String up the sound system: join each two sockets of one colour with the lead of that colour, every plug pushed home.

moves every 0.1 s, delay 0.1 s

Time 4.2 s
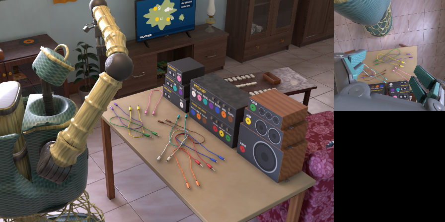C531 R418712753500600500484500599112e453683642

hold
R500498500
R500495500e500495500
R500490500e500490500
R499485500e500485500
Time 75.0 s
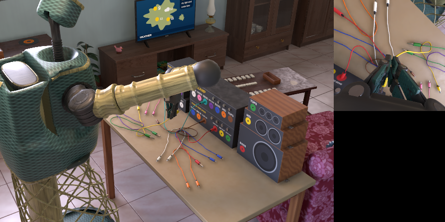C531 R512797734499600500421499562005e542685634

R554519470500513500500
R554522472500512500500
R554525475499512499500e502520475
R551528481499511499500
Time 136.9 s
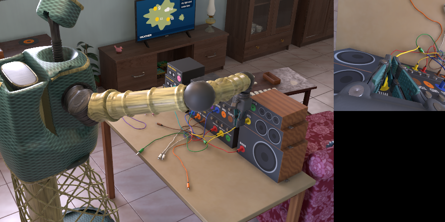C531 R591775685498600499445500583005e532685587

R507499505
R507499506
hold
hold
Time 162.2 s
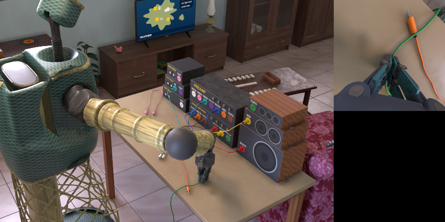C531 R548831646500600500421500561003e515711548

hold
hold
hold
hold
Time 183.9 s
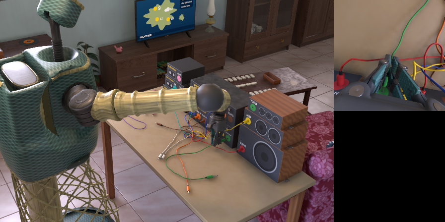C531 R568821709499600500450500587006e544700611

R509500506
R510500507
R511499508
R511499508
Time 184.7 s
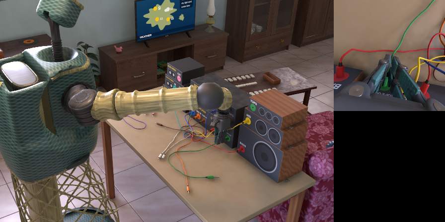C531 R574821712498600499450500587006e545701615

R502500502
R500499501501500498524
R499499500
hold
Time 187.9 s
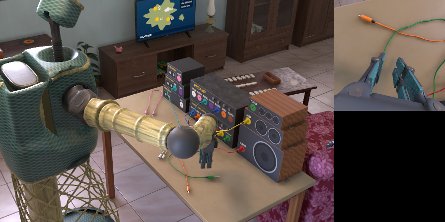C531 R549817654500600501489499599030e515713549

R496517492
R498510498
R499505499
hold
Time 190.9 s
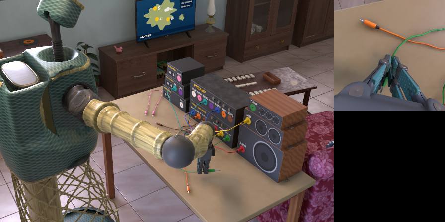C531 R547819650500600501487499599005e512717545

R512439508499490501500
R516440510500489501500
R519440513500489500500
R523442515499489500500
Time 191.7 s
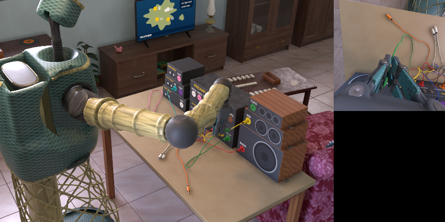C531 R565769661499600500456500590005e515700551

R537462524500492500500
R535472523500493499500
R530484520500496499500
R523494515500498499500
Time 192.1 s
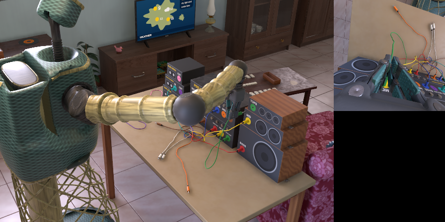C531 R580754671499600499446500584005e522687566

R516499511
R509499507
R503499503
hold
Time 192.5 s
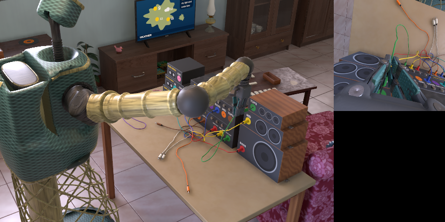C531 R587754675499600499445500583005e525683574

hold
hold
hold
hold
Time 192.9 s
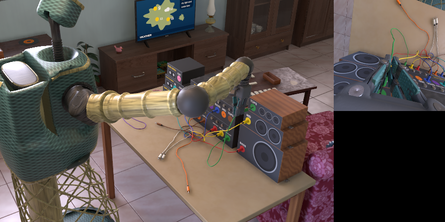C531 R587754675500600500445500583005e525683574

hold
hold
hold
hold
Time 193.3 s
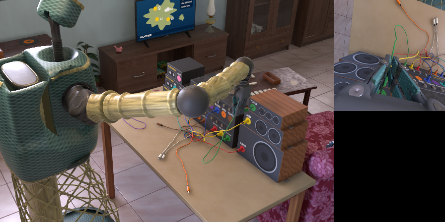C531 R586754675500600500445500583005e525683574

hold
hold
hold
hold
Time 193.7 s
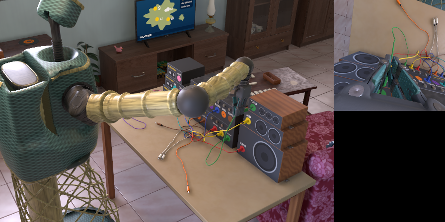C531 R586754675500600500445500583005e525683574

hold
hold
hold
hold
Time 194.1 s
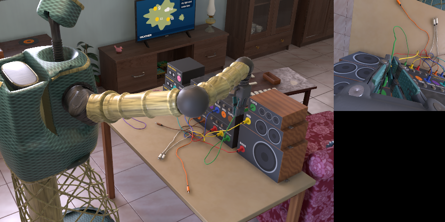C531 R586754675500600500445500583005e525683574

hold
R501500501
R503500502
R503499502
R503499503
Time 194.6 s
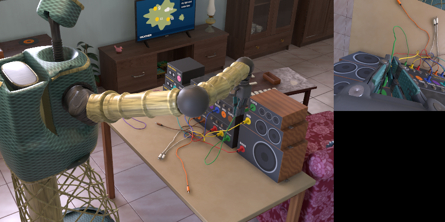C531 R587754676499600500445500583005e525683574

R504499503
R504499504
R503500503
hold
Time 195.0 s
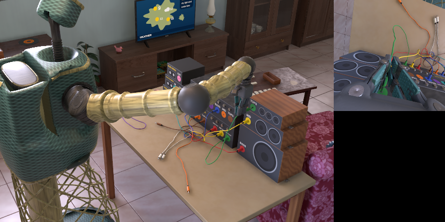C531 R589754677499600500445500583005e526682576

R499499500
hold
hold
hold
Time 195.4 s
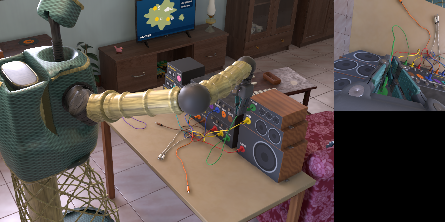C531 R589754677500600500445500583005e526682577

R504500503
R508500506
R510499508
R510499508
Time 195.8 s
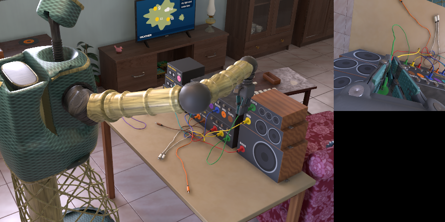C531 R591754678499600499445500583006e527682578

R511499508
R512500508
R509500506
hold
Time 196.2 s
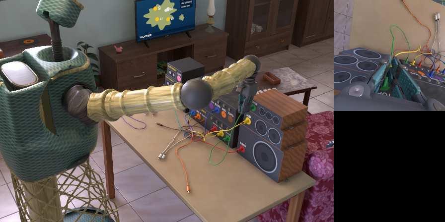C531 R594754681498600499445500583006e529681583

hold
hold
hold
hold
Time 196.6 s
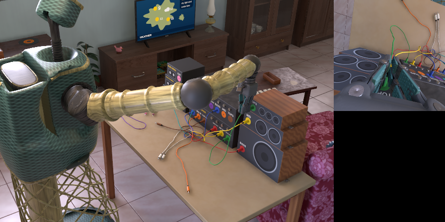C531 R594754681498600499445500583005e529681583

hold
hold
R503500502
R500500500501500498524
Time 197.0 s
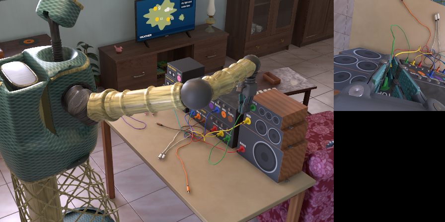C531 R594754681498600499445500583005e529681584

R499500500
R499500500
hold
R498497499
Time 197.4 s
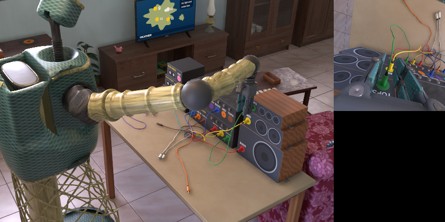C531 R594754681499600499445500583030e529681582

R495486496500503500500
R489475493500507500500
R474470486500513500500
R460474478500520500500
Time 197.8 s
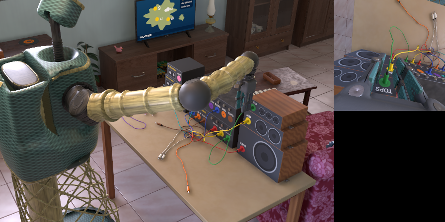C531 R591747678499600500451500587030e527680579

R453492472500525500500
R451511470500529500500
R453527471500531501500
R456536474500532501500
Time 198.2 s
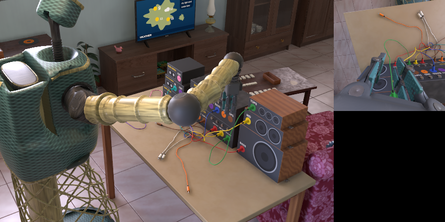C531 R571746666501600500488500599030e517684561

R459541476499534501500
R461544478499535501500
R464547480500535501500
R467549481500535501500
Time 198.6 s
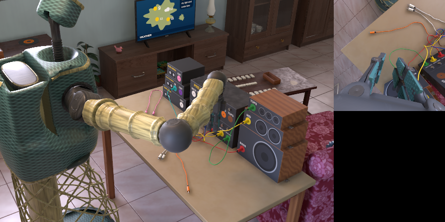C531 R554764655500600500538500592030e510701546

R470550482499534500500
R470552483499534500500
R471553484500533500500
R473554485500532500500
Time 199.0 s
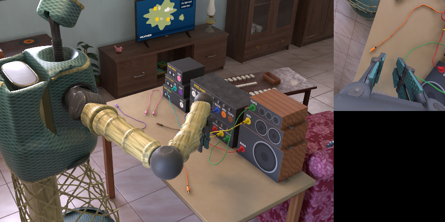C531 R541787647500600500579500561030e502722535

R476555486500530500500
R478555487500527500500
R481551489500523500500
R485544492500518500500
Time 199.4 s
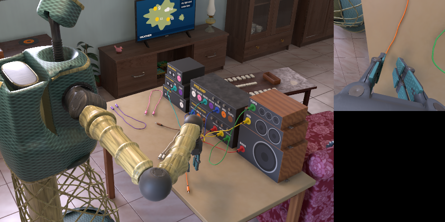C531 R531811641500600501598500522030e493740528

R490533495500511500500
R495523498500506500500
R497512499
R499505500
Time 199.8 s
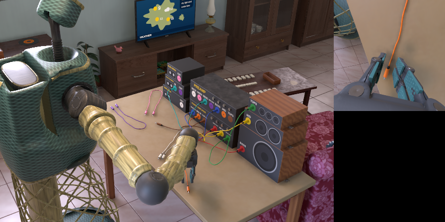C531 R527825639500600501600500506030e490743527

hold
hold
hold
R501505501499501500488
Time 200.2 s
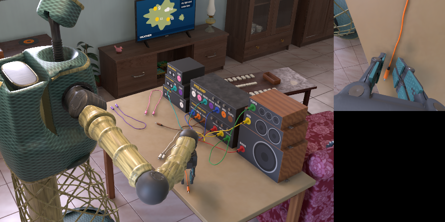C531 R527825639500600501600500507030e490743527

R503510502499502500500
R503511502
R501510500
R500507499
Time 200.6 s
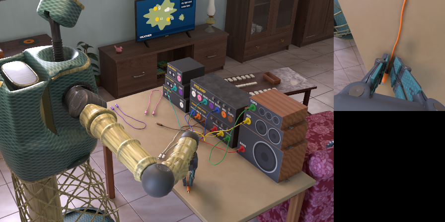C531 R528830640500600500600500505018e495737530

R500504501
hold
hold
hold
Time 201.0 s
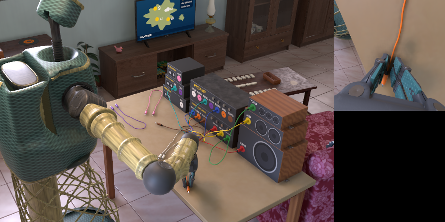C531 R528831640500600500600500505018e496735530

R499500500500500500482
hold
hold
hold
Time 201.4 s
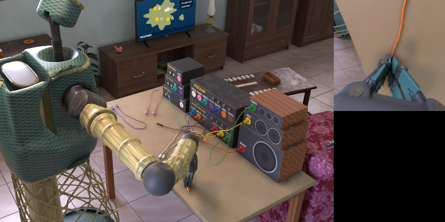C531 R528831639500600500600500505006e496735530

R500498501500499500500
R500485502500496500500
R501470504500491500500
R502457509500482500500
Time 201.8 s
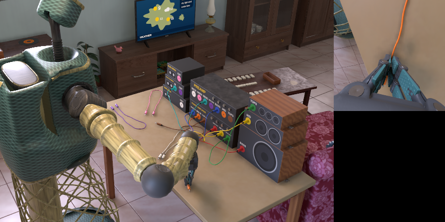C531 R528827640500600500600500509006e495737529

R505449517500474500500
R508450526500470501500
R509457532499468501500
R511466536500468500500e538436536
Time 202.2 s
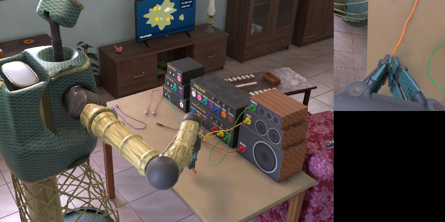C531 R531806648500600500589500547006e499730532

R511473538500469500500e534444539
R512479540501468501500
R514482543501467501500
R515485546501466500500
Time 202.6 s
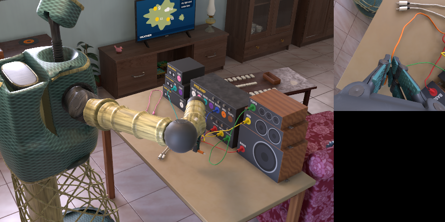C531 R536795665500600500557500582006e514704550

R515488546501466500500
R516491546501466500500
R517493548501466500500
R519495550501466500500
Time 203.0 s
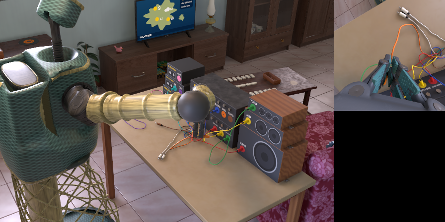C531 R542791685499600500509500600006e526687573

R520496552500466500500
R522498552501468500500
R525499550501471499500
R525501541501479499500
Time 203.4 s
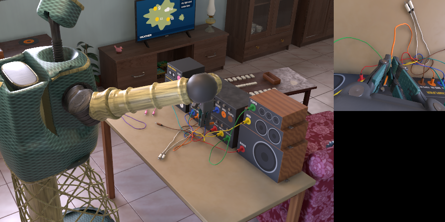C531 R551789707499600499460500592006e535682597

R522502530501487500500
R518501519501493500500
R514500511
R509500506
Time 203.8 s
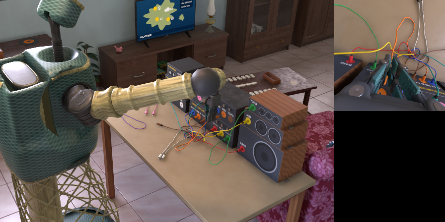C531 R560789719499600499444500583006e539683611

hold
hold
hold
hold
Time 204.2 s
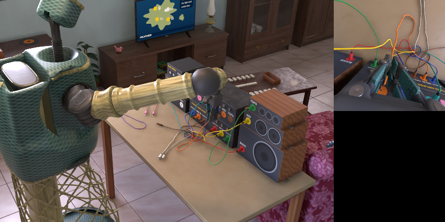C531 R562790720499600500445500583006e539684613

R502499501500501499500
R503498503500503499500
R504498503
R504499503
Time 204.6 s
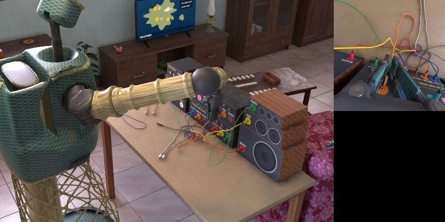C531 R563789721500600500447500585006e539683613

R505500504
R505500504
hold
hold
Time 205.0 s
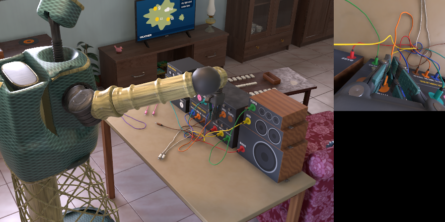C531 R565789722500600500447500585006e540684615

hold
R503499502
R506499504
R508500506
R508500506
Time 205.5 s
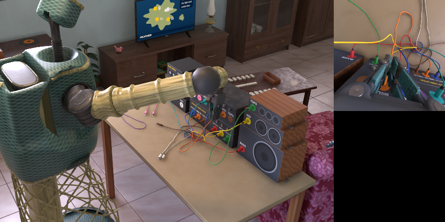C531 R566789722500600499447500585006e540684616

hold
hold
hold
R501500501
R499500499501500499524
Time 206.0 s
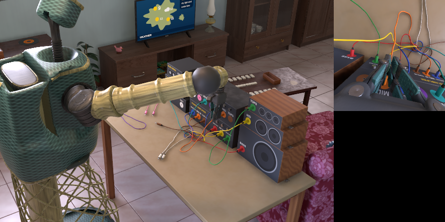C531 R567789723499600499447500585006e540684617

hold
hold
hold
R498497500500501500500
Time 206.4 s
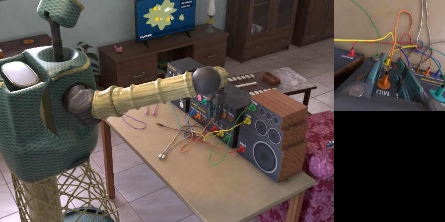C531 R567789723500600500447500585030e540684616

R496485499500507500500
R493472498500514500500
R488464499500524500500
R483463502500532500500
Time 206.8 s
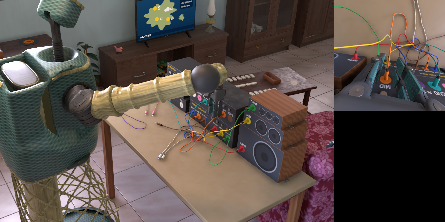C531 R565781722500600500461500592030e538681614

R478467506499535500500
R475474509499536500500
R472484513500536500500
R472492515500537500500
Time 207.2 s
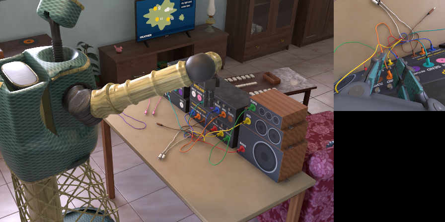C531 R555768725500600500513500599030e534670614

R473500516500537500500
R474505517500536500500
R475507517500536500500
R477509516500536500500
